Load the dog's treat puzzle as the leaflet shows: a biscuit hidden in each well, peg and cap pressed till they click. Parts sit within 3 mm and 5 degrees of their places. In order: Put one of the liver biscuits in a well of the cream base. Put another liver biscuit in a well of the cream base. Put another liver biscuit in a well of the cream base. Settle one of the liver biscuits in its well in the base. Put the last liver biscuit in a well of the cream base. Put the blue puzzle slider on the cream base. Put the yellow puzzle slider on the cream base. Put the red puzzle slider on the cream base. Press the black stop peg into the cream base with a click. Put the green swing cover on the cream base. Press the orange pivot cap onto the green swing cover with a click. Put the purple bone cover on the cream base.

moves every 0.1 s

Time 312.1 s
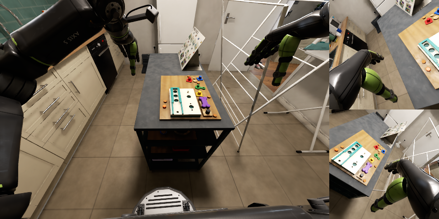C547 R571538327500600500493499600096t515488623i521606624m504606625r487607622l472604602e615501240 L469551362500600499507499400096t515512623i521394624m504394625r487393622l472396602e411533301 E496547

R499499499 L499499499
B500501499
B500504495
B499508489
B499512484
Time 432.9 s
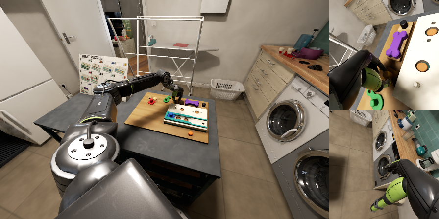C542 R619539241500600500570500571096t515488623i521606624m504606625r487607622l472604602e584502150 L521615403499600500415499447008t515471624i516440625m506457573r490460564l479461558e441565346 E545542

L506462486t502479493i503520492m500500497r500500497l501500497
L512463473500498500500m500500497r500500497
L517475461500497500500m500500497r500500497l501500498
L521489453500497500500m500500497r500500497l500500498
L524497449500497500500e502497501
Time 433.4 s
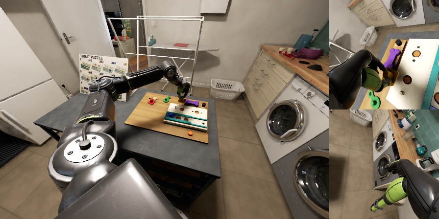C542 R619539241500600500570500571096t515488623i521606624m504606625r487607622l472604602e584502150 L528601388499600500418500443007t515471624i516440625m506456569r490460560l479461555e439561347 E545542

L524499449500497500500m500500497r500499497l500500498
L524499450500497500500
L524500450500497500500m500500497l500499498
L523503451499497500500
L520507456499497500500m500500497r499499499
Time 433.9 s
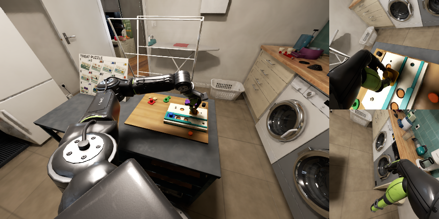C542 R619539241500600500570500571096t515488623i521606624m504606625r487607622l472604602e584502150 L540601364499600501421500439007t515471624i516440625m506456566r490459558l479460552e447562349 E545542

L513514471
L506518486m500499498r500499499l500499499
L501512496
hold
L499499500r500498499l500499500
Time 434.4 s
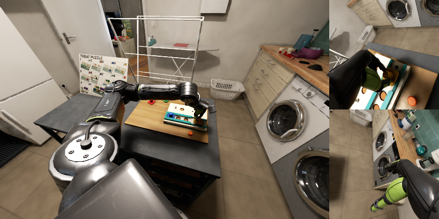C542 R619539241500600500570500571096t515488623i521606624m504606625r487607622l472604602e584502150 L545608354499600500422499437008t515471624i516440625m506455563r490458556l478459551e451566349 E545542

hold
hold
L499502501500499500500e501498500
L499505502499498500500e501499500
L499506502
L499506500
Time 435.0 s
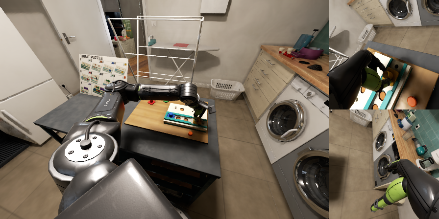C542 R619540241500600501570500571096t515488623i521606624m504606625r487607622l472604602e584502150 L545609354499600499423499436008t515471624i516440625m506455563r490457556l478458551e451566349 E545542

L499504500
hold
hold
hold
L492499502
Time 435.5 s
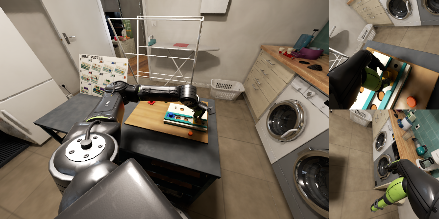C542 R619540241500600501570500571096t515488623i521606624m504606625r487607622l472604602e584502150 L545611354499600499423499436008t515471624i516440625m506455563r490457556l478458551e451566349 E545542

L483499504
L474499506
L469499508
L466499509
L466499509
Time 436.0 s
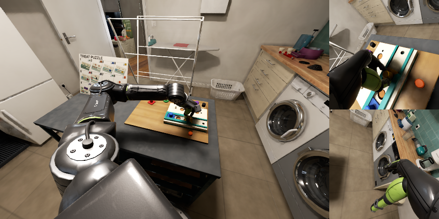C542 R619539241500600501570500571096t515488623i521606624m504606625r487607622l472604602e584502150 L531611358499600499423499436008t515471624i516440625m506455563r490457556l478458551e437563345 E545542

L470499508
L475499507
L482499505
L489499503
L495499501
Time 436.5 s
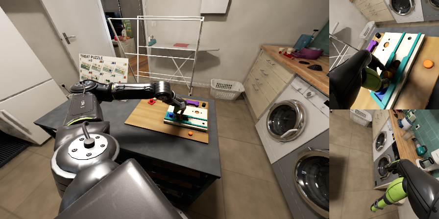C542 R619539241500600501570500571096t515488623i521606624m504606625r487607622l472604602e584502150 L520611361499600499423499436008t515471624i516440625m506455563r490457556l478458551e425560340 E545542

hold
hold
L500500500t501484495i503515495
L500501500t500495499i501505499
Lt500501500i500499500
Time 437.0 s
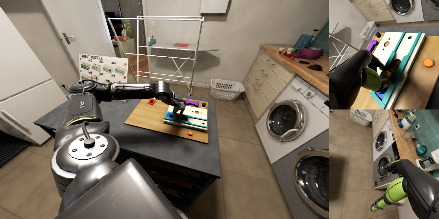C542 R619539241500600501570500571096t515488623i521606624m504606625r487607622l472604602e584502150 L519611361499600499423499436008t515471624i516440625m506455563r490457556l478458551e425560340 E545542

L499498499t500503500i499497500
L499487499t500505500i499495500
L498476502t500501500i499498500m500500502r500501502l500501501
L487475513t500507500i500492500l500500502
L475481526t500504500m500501507r500502506l501502505
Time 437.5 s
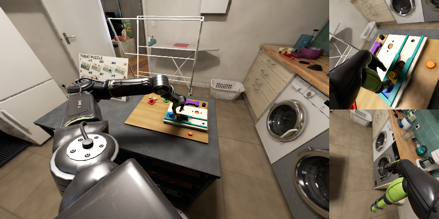C542 R619539241500600501570500571096t515488623i521606624m504606625r487607622l472604602e584502150 L518605362499600499423499436015t515475624i515435626m506455563r490457557l478459552e423558339 E545542

L468489533500501500500m500501504r500501504l501501503
L465496536m500500506l501502505
L464500537m500500506r500502503l500501504
L464499537r500502504
L465499536m500500502
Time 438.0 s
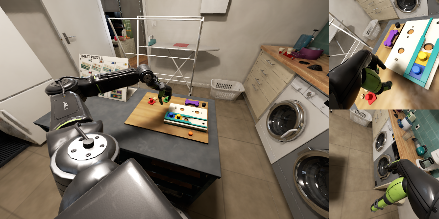C542 R619539241500600501570499571096t515488623i521606624m504606625r487607622l472604602e584502150 L500601381499600499423499437022t515479624i515428626m507456572r490460563l478461558e414554332 E545542

L465499537501501500500m500500501
L465499537r500499501
L465501535
L469509531
L475516525
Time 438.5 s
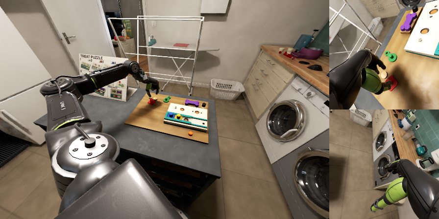C542 R619539241500600501570499571096t515488623i521606624m504606625r487607622l472604602e584502150 L480602402500600499422499438022t515479624i515428626m507457574r490460565l478461559e413554331 E545542

L486520515
L495518506
L499511501
hold
hold
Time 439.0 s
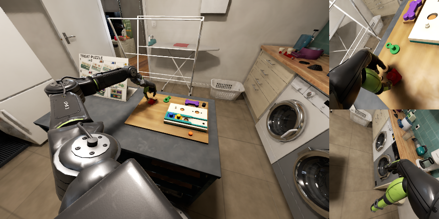C542 R619539241500600501570500571096t515488623i521606624m504606625r487607622l472604602e584502150 L476610406500600499422499438022t515479624i515428626m507457574r490460566l478461559e414555332 E545542

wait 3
L502498499
hold
hold
L501499499
hold
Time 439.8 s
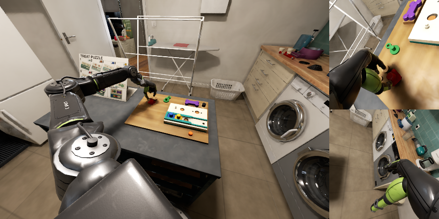C542 R619539241500600500570500571096t515488623i521606624m504606625r487607622l472604602e584502150 L476610406500600499422500438022t515479624i515428626m507457574r490460566l478461559e414555332 E545542

hold
L501507500500501500500
L501514500t500499500i500502500
L501515500t500495500i500507499l501500500
L501512500i500506500l501500501
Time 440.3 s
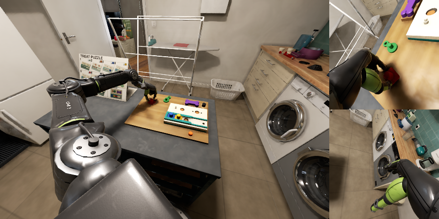C542 R619539241500600500570500571096t515488623i521606624m504606625r487607622l472604602e584502150 L476615406500600499421499438017t515476624i515432625m507457574r490460566l479461559e414556332 E545542

L501507499t500496500i500506500
L500503499t500496500i500504500
Lt500496500i500506500
Lt500496500i500506500
Lt500496500i501506500
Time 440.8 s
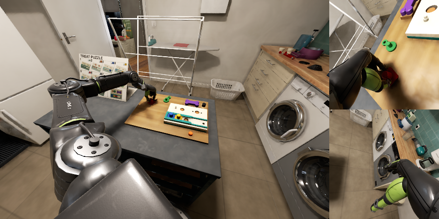C542 R619539241500600501570499571096t515488623i521606624m504606625r487607622l472604602e584502150 L476617406500600499421500438010t515472625i515438626m507457574r490460566l479461560e415556333 E545542

Lt500496499i501505498l500500499
Lt501488496i502512495m500500498r500500498l500500498
L501497499t502480493i503518492m500500497r500500497l500500497
L501484499t502479493i503518493
L502469498m500500497r500500497l501500497
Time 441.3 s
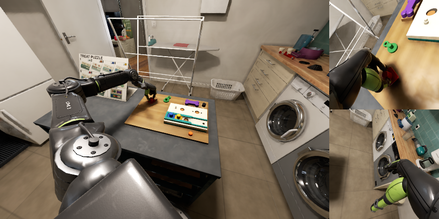C542 R619539241500600500570500571096t515488623i521606624m504606625r487607622l472604602e584502150 L476614406500600499421500438008t515471624i516440625m507456572r491460563l479461557e414556332 E545542

L507458493499499500500m500500497r499500497
L516455487499498500500m500500497l501499498
L529467478500496500500m500500497r500500497l500500498
L539484470500494500500
L544494466500494500500m500500497r500499497l500500498
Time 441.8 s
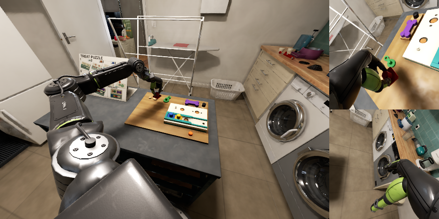C542 R619539241500600500570500571096t515488623i521606624m504606625r487607622l472604602e584502150 L490597395500600499426499433008t515471624i516440625m507456567r491460559l479461554e414554332 E545542

L546498466500494500500
Re500500500 L547499465500493500500m500500497l500499498e516503512
L546499465500493500500
L545498465500493500500m500499498r500499499l500499499
L545500465499493500500
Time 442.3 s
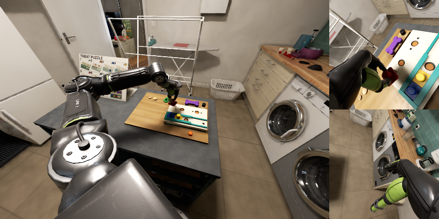C542 R619539241500600500570500571096t515488623i521606624m504606625r487607622l472604602e584502150 L512597379499600500434499425008t515471624i516440625m507456564r490459557l478459552e424557339 E545542

L545499465499494500500
L545499465500494500500t503480494r499499499l500499499
L545499465500493500500
L543501466500493500500e550504515
L539509469500494500500
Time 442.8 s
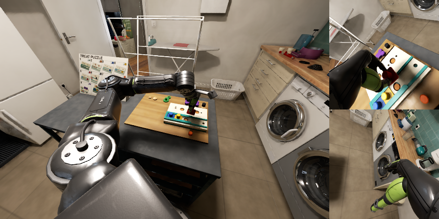C542 R619539241500600500570500571096t515488623i521606624m504606625r487607622l472604602e583502150 L538598359499600500445499417008t515470624i516439625m507455563r490458556l478458551e447560349 E545542

L532516475500495500500
L519521484
L507522493
L501513498
hold
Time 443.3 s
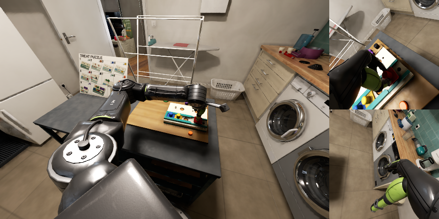C542 R619539241500600500570500571096t515488623i521606624m504606625r487607622l472604602e583502150 L545607354498600500448499415008t515470624i516439625m507455563r490458556l478458551e459565350 E545542

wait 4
L498499500
hold
hold
L499499500
hold
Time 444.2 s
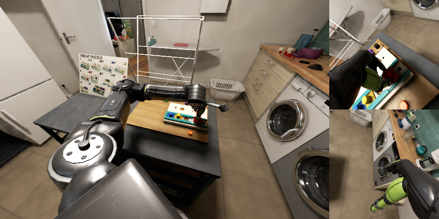C542 R619539241500600501570500571096t515488623i521606624m504606625r487607622l472604602e583502150 L545606354499600500448499415008t515470624i516439625m507455563r490458556l478458551e458565350 E545542

hold
L499501501500497500500
L498503501500495500500
L499504500500496500500
L499504500
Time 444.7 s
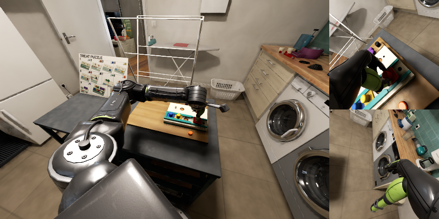C542 R619539241500600501570500571096t515488623i521606624m504606625r487607622l472604602e583502150 L545608354498600500452499412008t515470624i516439625m507455563r490458556l478458551e459565350 E545542

L499505500
L499506500
hold
L500500499
hold
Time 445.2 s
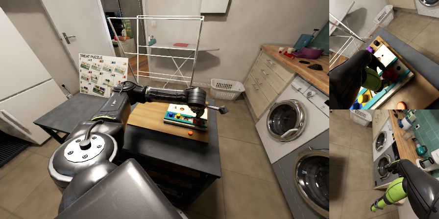C542 R619539241500600501570500571096t515488623i521606624m504606625r487607622l472604602e583502150 L545610354498600500452499412008t515470624i516439625m507455563r490458556l478458551e459567350 E545542

hold
L493499502
L485499504
L477499506
L474499506500500499500
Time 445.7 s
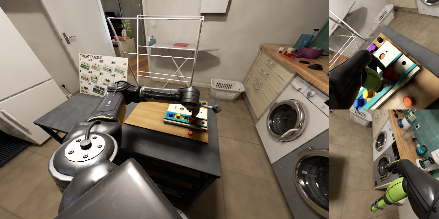C542 R619539241500600501570500571096t515488623i521606624m504606625r487607622l472604602e583502150 L538610356499600500452499412008t515470624i516439625m507455563r490458556l478458551e453566349 E545542

L476499506
L481499505e478492496
L486499504
L491499503
L495500501
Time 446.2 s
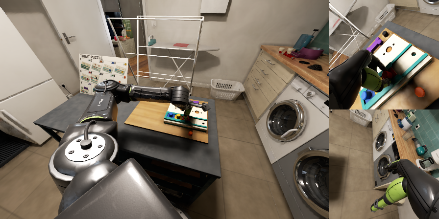C542 R619539241500600501570500571096t515488623i521606624m504606625r487607622l472604602e584502150 L530611358499600500452499412008t515470624i516439625m507455563r490458556l478458551e443564347 E545542

hold
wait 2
Lt502490497i501509497
L500500499t501500500i500501500
Lt500502500i500498500
L499498500t500504500i500496500
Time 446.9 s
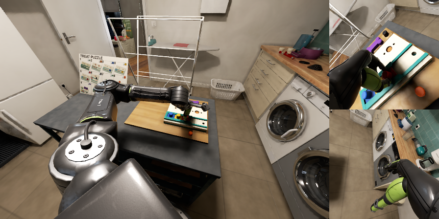C542 R619539241500600501570500571096t515488623i521606624m504606625r487607622l472604602e584502150 L530611358499600500452499412010t516472624i516438625m507455563r490458556l478458551e442564347 E545542

L499488500t500507500i500492500m500500502r500501502l500501501
L502477502t500502500i500497500m500501505r500502503
L511475511500505500500t500506500i500492500m500501507r500502506l501502505
L522480522500510500500m499501507l501502504
L530488530500512500500t500503500m499500506l500500504
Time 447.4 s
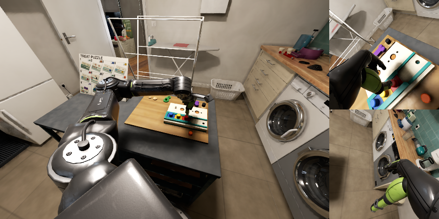C542 R619539241500600501570499571096t515488623i521606624m504606625r487607622l472604602e584502150 L535602363499600499446499416021t515479624i516428625m507456570r490460561l478460555e446561349 E545542

L534495533500513500500r500500502l501500504
L534499534500514500500m500500502r500500502l501500504
L534499534501515500500l501501503
L534499534501515499500m500500501r500500502e533498503
L534500533501514499500r500500502
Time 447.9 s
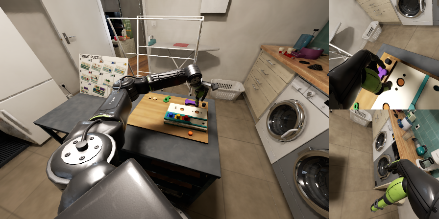C542 R619539241500600500570500571096t515488623i521606624m504606625r487607622l472604602e583502150 L553601382499600499426498433023t515480624i516426625m506457574r490460564l479461559e462562351 E545542

L530506530501512499500
L525512525501511499500
L515516516501507499500
L506516507
L501510502
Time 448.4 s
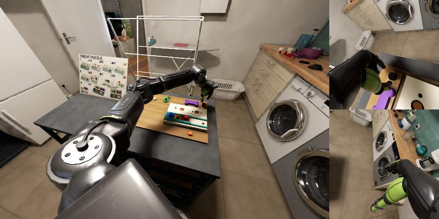C542 R619540241500600501570500571096t515488623i521606624m504606625r487607622l472604602e583502150 L564607393499600499416499446023t515480624i516426625m506456574r490460566l479461559e475565350 E545542

L499503500500500500500
hold
hold
L500507499501501500500
L501514499
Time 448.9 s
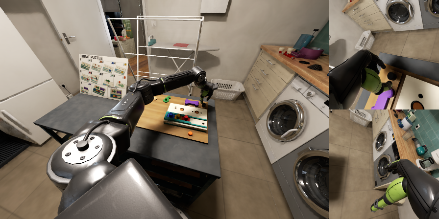C542 R619540241500600501570500571096t515488623i521606624m504606625r487607622l472604602e583502150 L565609393499600500416499446023t515480624i516426625m506456574r490460566l479461559e476566350 E545542

L500515499t500496500i500504500m500500499
L499511499m501500500
L499507499t500496500m500500501
L499503499t499496500i499504500m500500501
Li499504500
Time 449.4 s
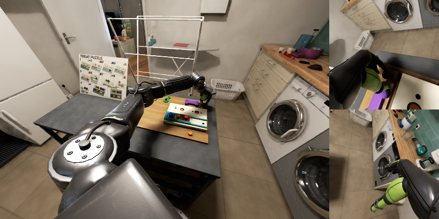C542 R619540241500600500570500571096t515488623i521606624m504606625r487607622l472604602e583502150 L565615393499600500415499447017t515475624i516430625m506457575r490460566l479461559e476568349 E545542

Lt500497500i500504500
Lt500497500i500505500
Lt500496500i500505500
Li500505500
Lt500499499i500503499
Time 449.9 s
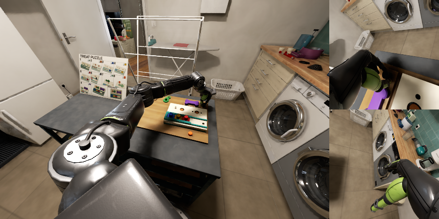C542 R619540241500600501570500571096t515488623i521606624m504606625r487607622l472604602e583502150 L565615393499600500415499447010t515472625i515436626m506457575r490460566l479461559e476568349 E545542

L499493500t501493498i501508498m500500498r500500499l500500499
L499486499t501487497i502512496m500500497r500500497l501500497
L499479498t501486496i502513496m500500497
L498475494t501485496i502513496m500500497r500500497
L494474480500501500500i502514496m500500497r500500497l501499497e486488503
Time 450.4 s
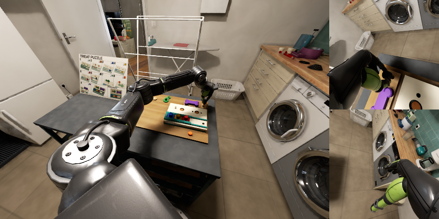C542 R619540241500600500570500571096t515488623i521606624m504606625r487607622l472604602e583502150 L564606391499600500415499447009t515470624i515437625m506456571r490460562l479461557e475565350 E545542

L490478466500502500500m500500497
L487486457500502500500m500500497r500500497
L486495453500502500500m500500497r500499497l500500498
L486500450500502500500
L486501450499503500500m500500497r500499498l500500498
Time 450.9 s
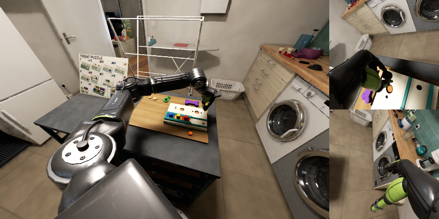C542 R619539241500600501570500571096t515488623i521606624m504606625r487607622l472604602e584502150 L558602367499600501413500450009t515470624i515437625m507456567r490459558l479460553e463563351 E545542

L486503452
L487506457499502501500e489501499
L492512471m500499498r500499499l500499499e494502499
L496514486e497505499
L498510496e498502500
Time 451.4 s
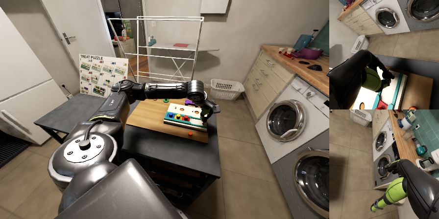C542 R619540241500600501570500571096t515488623i521606624m504606625r487607622l472604602e584502150 L553607352498600500412499452009t515470624i515437625m507455563r490458557l478459552e457565350 E545542

L499504499r499499499l500499499e499501500
hold
L500499499500501500500
hold
hold
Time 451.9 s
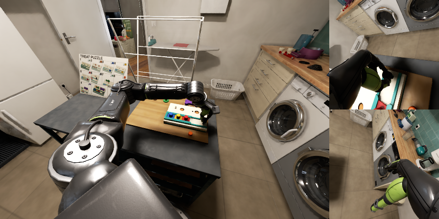C542 R619540241500600501570500571096t515488623i521606624m504606625r487607622l472604602e584502150 L553608351498600500412499453009t515470624i515437625m507455563r489458556l478458551e457566350 E545542

L499502500
L498505500500499499500
L498507500
L499506499
hold
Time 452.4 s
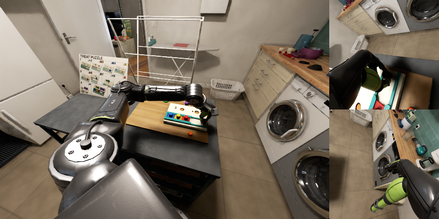C542 R619540241500600501570500571096t515488623i521606624m504606625r487607622l472604602e584502150 L553610352500600500412500452009t515470624i515437625m507455563r489458556l478458551e457567350 E545542

L499502499
hold
hold
L499504500t503478492i504522491l500500501
L499506500t504469487i506531485
L499508500t504468487r500499500
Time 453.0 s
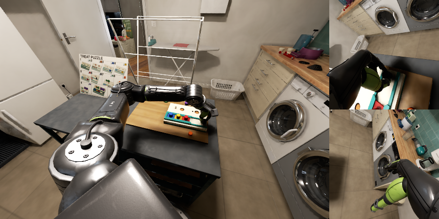C542 R619540241500600501570500571096t515488623i521606624m504606625r487607622l472604602e584502150 L553611352500600500412500452008t515470624i515438625m507455563r489458556l478458551e457567350 E545542

L499508499i506531485l501500500
L499509499t504468486
L499511500m500500499
L499512500
L499513500
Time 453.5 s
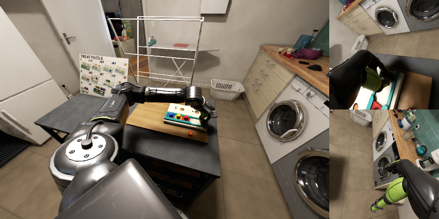C542 R619540241500600501570499571096t515488623i521606624m504606625r487607622l472604602e584502150 L554613352500600501412500452008t515470624i515438625m507455563r490457556l478458551e457568350 E545542

hold
hold
L499506500
L499502500
L499499500
L499496499
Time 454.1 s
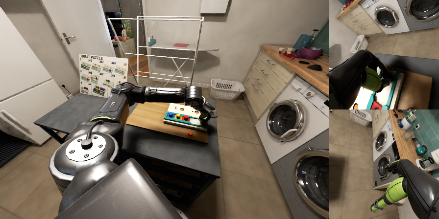C542 R619540241500600501570500571096t515488623i521606624m504606625r487607622l472604602e584502150 L553613352499600500412500452008t515470624i515438625m507455562r490457556l478458551e456568350 E545542

L499496499
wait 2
L499498499t503475491i504524490
L499499499t501491498i501509498
Lt500501500i500499500
Lt500503500i500497500
Lt500505500i500496500
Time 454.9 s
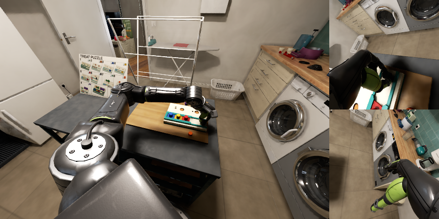C542 R619540241500600501570500571096t515488623i521606624m504606625r487607622l472604602e584502150 L553613351499600500412499452012t515472624i515435625m507455562r490457556l478458551e456568350 E545542

L499497500t500508500i500492500m500501505r500502503l501502502
L499485500t500506500m500501506r500501503l500501503
L497473502500501500500t500501500i500498500m500499507r500502507l501502506
L489471512502507500500m500500506r500500504
L479477522504513500500m500500505r500500504l500500503
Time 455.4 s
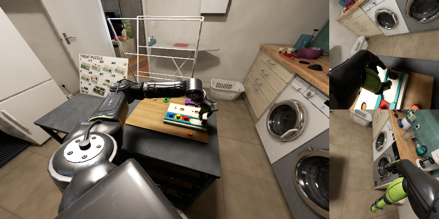C542 R619540241500600501570500571096t515488623i521606624m504606625r487607622l472604602e583502150 L551604354499600501410500456020t515477624i515429626m507455570r490459562l479461557e454564350 E545542

L473487529504516499500m500501504r500500502l500500502
L472495531504517499500i500501500r500500502l500500502
L472499531505518500500
L472500531505518500500r500500501
L472499531505518500500r500501501e481496494
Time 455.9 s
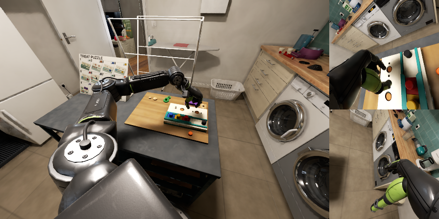C542 R619540241500600501570500571096t515488623i521606624m504606625r487607622l472604602e584502150 L539601368501600508401503484018t515476624i515430626m507457574r490459565l478461559e440562347 E545542

L472499531505518500500e485495495
L472499530505518499500r500501501
L472500530505518500500
L472500531505518500500
L472500531505518500500
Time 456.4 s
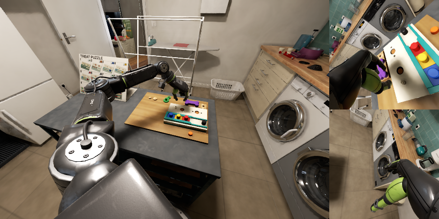C542 R619540241500600501570500571096t515488623i521606624m504606625r487607622l472604602e584502150 L522601387508599515402504521018t515476624i515430626m507457574r490460566l478461559e436561345 E545542

L472500530505518500500
L473500530505518500500
L473500530505518500500
L473501530505518501500
L475508527504516501500
